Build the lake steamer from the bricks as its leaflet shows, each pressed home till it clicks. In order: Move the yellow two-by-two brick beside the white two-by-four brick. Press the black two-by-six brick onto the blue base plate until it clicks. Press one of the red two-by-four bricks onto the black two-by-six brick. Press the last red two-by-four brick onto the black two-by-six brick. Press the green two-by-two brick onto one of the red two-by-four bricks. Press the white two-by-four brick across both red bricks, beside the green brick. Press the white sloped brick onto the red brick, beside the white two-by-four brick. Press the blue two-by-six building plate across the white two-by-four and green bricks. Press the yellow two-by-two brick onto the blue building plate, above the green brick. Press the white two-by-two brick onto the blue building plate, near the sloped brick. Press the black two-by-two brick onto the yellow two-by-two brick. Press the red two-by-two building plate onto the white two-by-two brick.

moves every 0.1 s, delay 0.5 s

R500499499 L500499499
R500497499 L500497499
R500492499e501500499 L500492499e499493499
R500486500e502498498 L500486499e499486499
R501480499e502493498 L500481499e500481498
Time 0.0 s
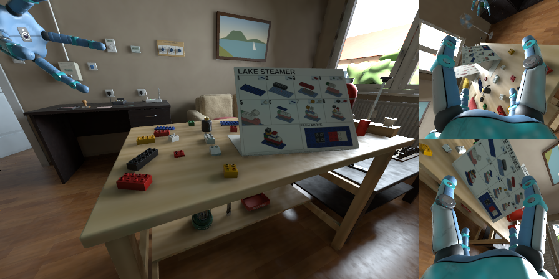C523 R591495297463534586590491542126t500427623i572500623m500572623r428500623e641461187 L434485324597526499492526404126t500573623i573500623m500427623r427500623e378520272 E509522

R501477499e501489498 L500477499e500478499
R500472499e501487498 L500473500e499475501
R500475499e501487498 L500475500e499477500
R500477500e501487499 L499477500e500478499
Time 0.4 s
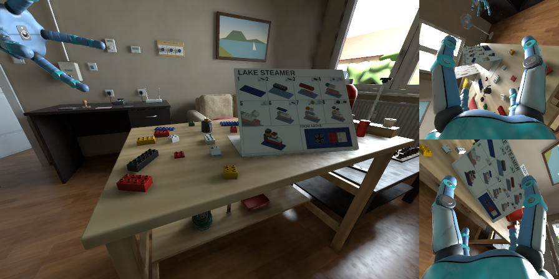C523 R591494297463534586590491542126t500427623i572500623m500572623r428500623e641463187 L434484324597526499492526404126t500573623i573500623m500427623r427500623e378520272 E509522

R501478500e501487499 L499478499e500479498
R501478499e501487499 L500479499e500479499
R500478499e500487499 L500479499e500479499
R500480499e501487500 L500479500e500480498
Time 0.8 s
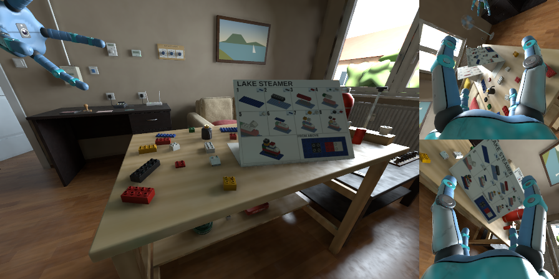C523 R591493297463534586590491542126t500427623i572500623m500572623r428500623e642468186 L435483324597526499492526404126t500573623i573500623m500427623r427500623e378520272 E509522

R500480500e501488500 L500480500e500479498
R500478500e500488500 L500478500e500478499
R500476499e500488500 L500476499e499478500
R500479499e500490499 L500479499e499480499
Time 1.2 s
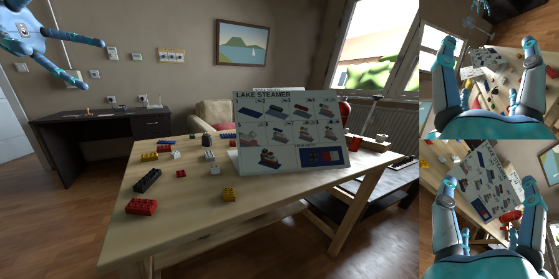C523 R591493298463534586590491542126t500427623i572500623m500572623r428500623e642471186 L434483324597526499492526404126t500573623i573500623m500427623r427500623e378519272 E509522

R500481499e500491500 L500481499e500481499
R500481500e500491500 L500481500e500481498
R500479500e500493501 L500479500e500479499
R500480499e499495500 L500480500e499479498
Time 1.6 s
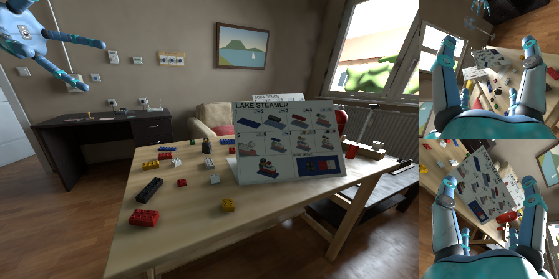C523 R591493298463534586590492543126t500427623i572500623m500572623r428500623e642475186 L434484325597526499492526404126t500573623i573500623m500427623r427500623e378519272 E509522

R500484499e499497500 L500484499e500482497
R500490499e498504501 L500490499e500488497
R500495500e499508501
L500498500
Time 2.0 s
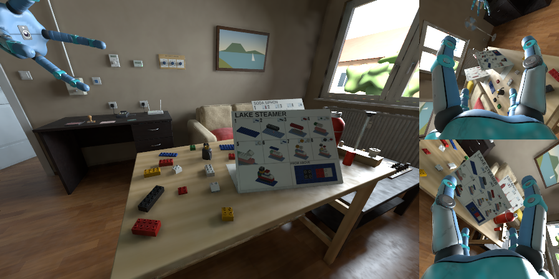C523 R591494298462534586590492543126t500427623i572500623m500572623r428500623e642480186 L435484325597526499492526404126t500573623i573500623m500427623r427500623e377519272 E509522

R500498500500501500500
hold
hold
B499500501
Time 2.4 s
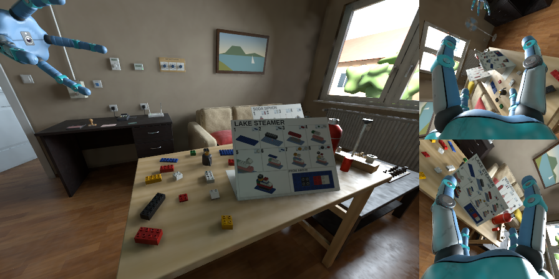C522 R591496298462534586590491543126t500427623i572500623m500572623r428500623e642486187 L435486325597526499492526404126t500573623i573500623m500427623r427500623e377519271 E509522

B493500507
B483500518
B473499531
R498497495 L498497494 B462500542
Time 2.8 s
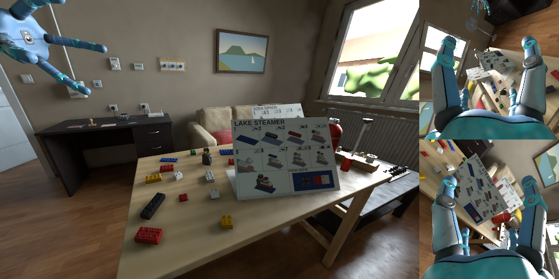C523 R591496298463534586590491542126t500427623i572500623m500572623r428500623e642488187 L435486325597526499492526404126t500573623i573500623m500427623r427500623e377519271 E509522

B453500551
L499498498 B446500563
R500498499 B440500573
R500498500500499500500 B436500581
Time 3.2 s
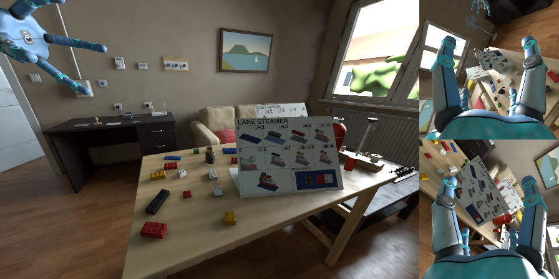C523 R591496298463535586590492542126t500427623i572500623m500572623r428500623e642487186 L435486325597526498492526404126t500573623i573500623m500427623r427500623e378518273 E509522

B435500588
R500499500 L500499499 B436500591
B438500592
B442500587
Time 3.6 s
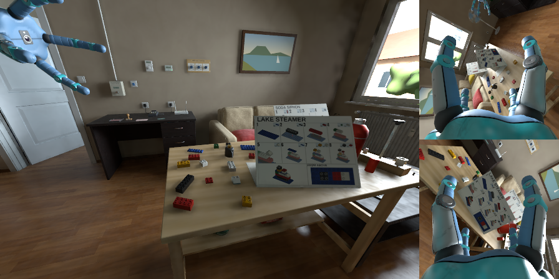C523 R591496298463534586590491542126t500427623i572500623m500572623r428500623e642488188 L434486324597526499492526404126t500573623i573500623m500427623r427500623e379518276 E509522

B448501579
B455501572
R500499501 B465502560
L501499502 B476502546
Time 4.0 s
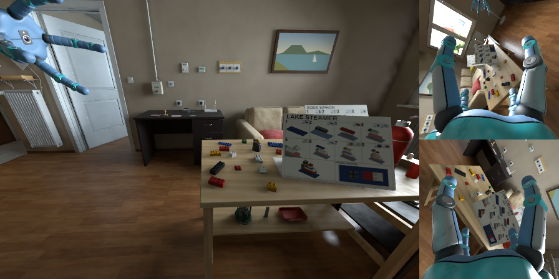C523 R591495298462534586590491543126t500427623i572500623m500572623r428500623e642487187 L434486324597526499492526404126t500573623i573500623m500427623r427500623e379519277 E509522

B488502533
R501500502 L501500503 B500502523
L501500502 B512502521
R501500501500501500500 B524502525
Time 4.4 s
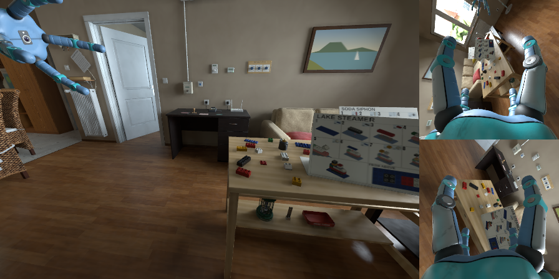C522 R591495298462534586590491543126t500427623i572500623m500572623r428500623e642487188 L434486324597526499492526404126t500573623i573500623m500427623r427500623e378519274 E509522

B536502528
B545501533
B553502544
R500499501 B560503555
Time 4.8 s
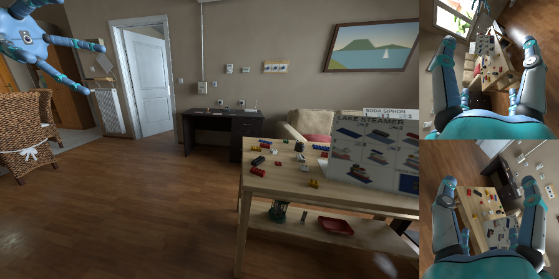C522 R591495298462534586590491543126t500427623i572500623m500572623r428500623e642487186 L434486325597526499492527404126t500573623i573500623m500427623r427500623e378519272 E509522

B563504558
B564504559
B563505556
B558506547
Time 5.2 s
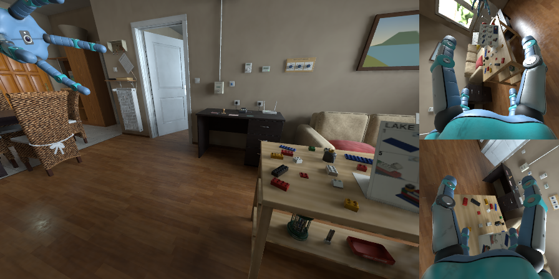C522 R591496298463534586590491542126t500427623i572500623m500572623r428500623e642488188 L434486324597526499492527404126t500573623i573500623m500427623r427500623e377519271 E509522

B553507538
B546508526
R500498498 B536509513
R501498497 L501498498 B525510501
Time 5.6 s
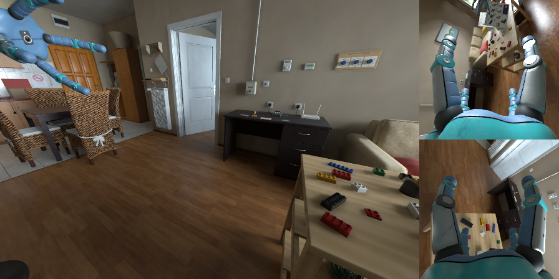C522 R591496298463534586590491542126t500427623i572500623m500572623r428500623e640488180 L434486324597526499492526404126t500573623i573500623m500427623r427500623e378519270 E509522

L500497496 B515510490
hold
hold
hold
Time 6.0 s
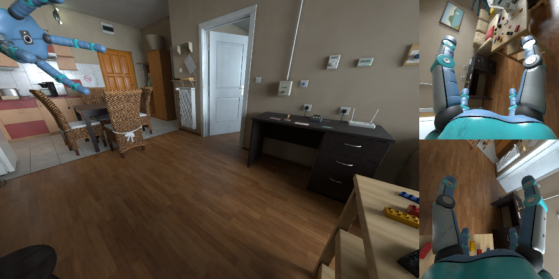C523 R591496298463535586590491542126t500427623i572500623m500572623r428500623e641488183 L434486325597526499492526404126t500573623i573500623m500427623r427500623e377518270 E509522

hold
hold
hold
hold
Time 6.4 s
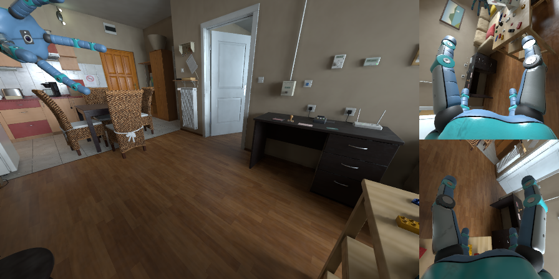C522 R591495298463534586590491542126t500427623i572500623m500572623r428500623e642488187 L435486325597526499492526404126t500573623i573500623m500427623r427500623e377519271 E509522

hold
hold
B500500500 E497500
E482502
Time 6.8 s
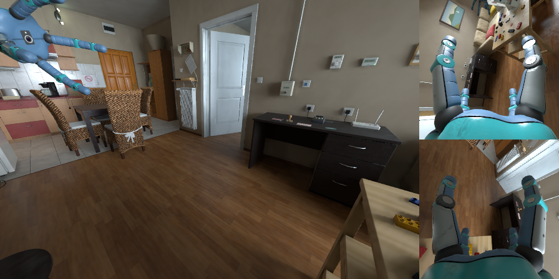C523 R591495298463534586590491542126t500427623i572500623m500572623r428500623e642488187 L435486325597526499492526404126t500573623i573500623m500427623r427500623e377518271 E509522

E455505
E422509
E392513
E368516
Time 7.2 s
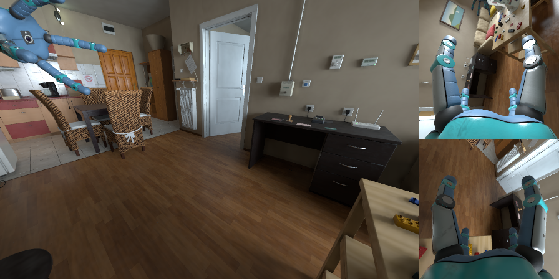C523 R591495298463534586590491542126t500427623i572500623m500572623r428500623e642488187 L435486325597526499492526404126t500573623i573500623m500427623r427500623e377518271 E509522

R500498499 L500498498 E355518
E354518
L500499499 E365516
E386514
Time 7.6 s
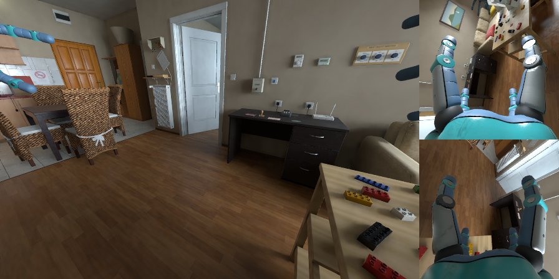C524 R574495317445534576579491560126t500427623i572500623m500572623r428500623e647487219 L415485309595526519513526404126t500573623i573500623m500427623r427500623e371518244 E497523

R500499499 E416510
E451506
hold
hold
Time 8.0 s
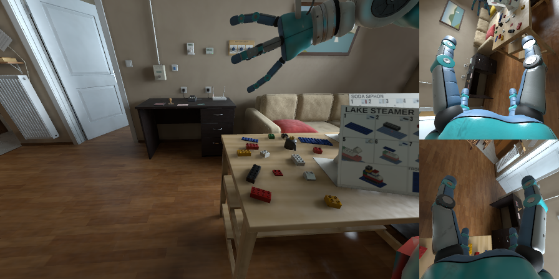C528 R508493344411534531530491595126t500427623i572500623m500572623r428500623e624485307 L383484246566526571566526429126t500573623i573500623m500427623r427500623e385516167 E462528

hold
hold
hold
hold
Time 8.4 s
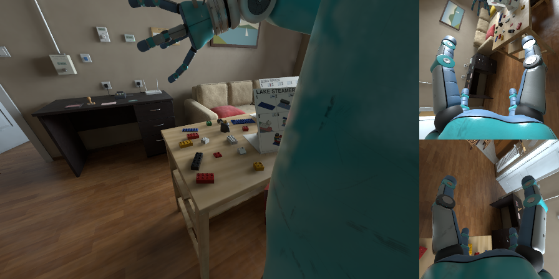C531 R466492341406534497494491599126t500427623i572500623m500572623r428500623e588484347 L384483204537526589586526457126t500573623i573500623m500427623r427500623e414515131 E441530

hold
Ri505500498r495500498
Ri512500494r488500494
Ri517500491r483500491
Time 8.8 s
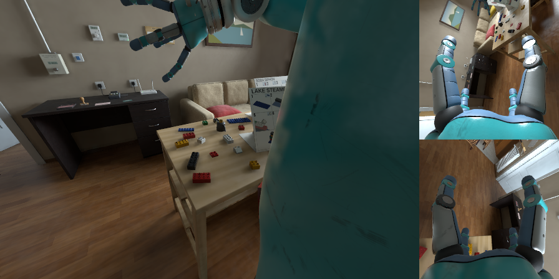C531 R465492340406534497493491599126t500427623i572500623m500572623r428500623e587484348 L385483203536526590587526458126t500573623i573500623m500427623r427500623e414515130 E440530

R502499500i513500492r487500492 L500499501
Ri511500492r489500492
Ri508500494r492500494
Ri508500494r492500494
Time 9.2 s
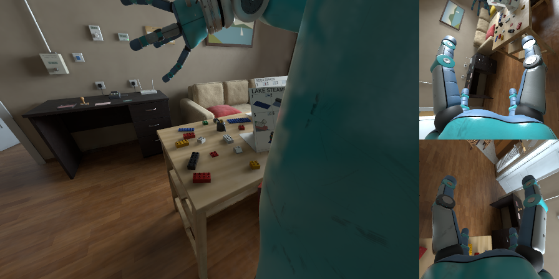C531 R465492340406534497493491599126t500427623i574500623m500572623r426500623e587484348 L385483203536526590587526458126t500573623i573500623m500427623r427500623e414515130 E440530

hold
R502501500500500499500t500505500m500495500
R509508502500500496500t500512500m500488500
R518517504500500492500t500512500
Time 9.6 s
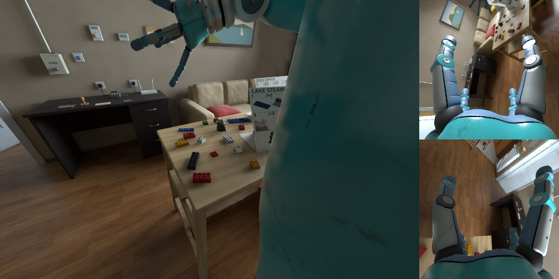C531 R466492340406534497493491599126t500427623i590500614m500572623r410500614e587484348 L384483204536526590587526458126t500573623i573500623m500427623r427500623e414515131 E440530

R528526507500499488500t500510500m500490500
R534532508500499485500t500507500m500490500
R537536509500499484500t500505500m500489500
R537537509501499484500t500505500m500489500
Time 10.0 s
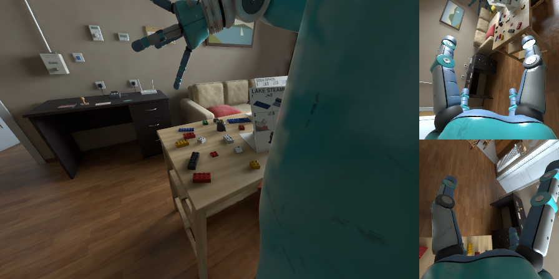C531 R466493341407536496493491599126t500430623i596500609m500570624r404500609e587484348 L384483204536526590587526458126t500573623i573500623m500427623r427500623e414515131 E440530

R537537509501499483500t500506500m500489500
R537536509501499483500t500507500m500489500
R537537510501499483500t500508500m500489500
R537537509501499483500t500508500m500488500
